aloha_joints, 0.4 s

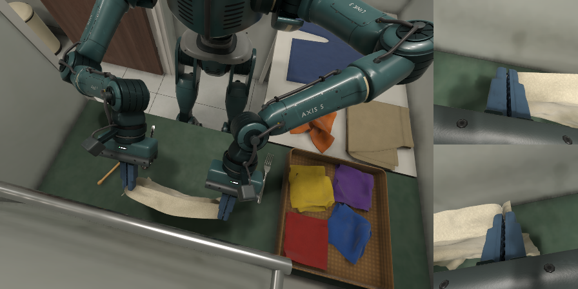R joints 61 22 -51 102 25 -96 55, 589 -106 1052, 70 -3 -71, -5 -100 -1, 2. L joints 109 32 -115 97 61 -54 75, 617 124 1047, 69 -6 -72, -9 -100 0, 2. Torso joints 421. Base. Camera 637 89 1530, -36 -2 -93, -17 99 5
[1.898, 0.558, -2.003, 1.698, 1.057, -0.947, 1.301, 0.02, 1.058, 0.388, -0.898, 1.783, 0.443, -1.674, 0.955, 0.02, 0.421, 0.000, 0.000, 0.000]

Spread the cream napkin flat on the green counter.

[1.877, 0.597, -2.046, 1.813, 1.073, -0.976, 1.348, 0.00, 0.963, 0.402, -0.910, 1.876, 0.474, -1.748, 1.009, 0.05, 0.421, 0.000, 0.000, 0.000]
